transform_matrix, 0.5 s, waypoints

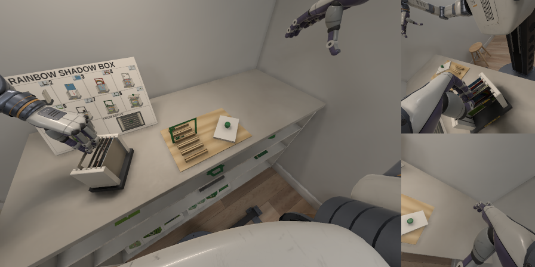R 479 -440 346, 0 0 -100, 100 0 0, 96, tips 15 -37 106, 21 130 107, 4 130 108, -12 131 104, -31 125 84. L 442 249 139, -11 -5 -99, 25 96 -8, 1, tips 16 -39 123, 21 -56 124, 5 -54 122, -10 -40 65, -22 -39 59. Base. Camera 126 -21 471, 64 -18 -75, -26 -96 0
right matrix: 0.003 1.000 0.002 0.479 1.000 -0.003 -0.001 -0.440 -0.001 0.002 -1.000 0.346; gripper: 0.096; thumb: 0.015 -0.037 0.106; index: 0.021 0.130 0.107; middle: 0.004 0.130 0.108; ring: -0.012 0.131 0.104; little: -0.031 0.125 0.084
left matrix: -0.961 0.255 -0.109 0.442 0.262 0.964 -0.052 0.249 0.092 -0.078 -0.993 0.139; gripper: 0.001; thumb: 0.016 -0.039 0.123; index: 0.021 -0.056 0.124; middle: 0.005 -0.054 0.122; ring: -0.010 -0.040 0.065; little: -0.022 -0.039 0.059
base: 0.000 0.000 0.000

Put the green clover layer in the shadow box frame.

right matrix: 0.003 1.000 0.002 0.480 1.000 -0.003 -0.001 -0.440 -0.001 0.002 -1.000 0.346; index: 0.021 0.129 0.107; middle: 0.004 0.131 0.107; ring: -0.013 0.131 0.104; little: -0.030 0.124 0.084
left matrix: -0.987 -0.148 -0.069 0.457 -0.143 0.987 -0.068 0.190 0.078 -0.057 -0.995 0.174; gripper: 0.020; thumb: 0.016 -0.030 0.125; index: 0.023 -0.064 0.125; middle: 0.006 -0.065 0.125; ring: -0.010 -0.040 0.066; little: -0.021 -0.039 0.060
